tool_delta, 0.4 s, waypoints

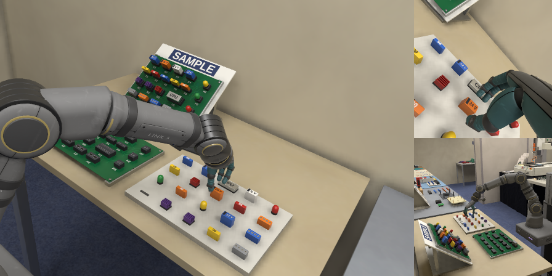R 99 527 660, -1 100 1, 57 0 82, 34, tips 13 16 104, 20 62 105, 5 62 105. Base. Camera 581, 7 52 85, 99 -14 0

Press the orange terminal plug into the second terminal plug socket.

R363511512500498501499t500500500i500500500m500500500 B500500500
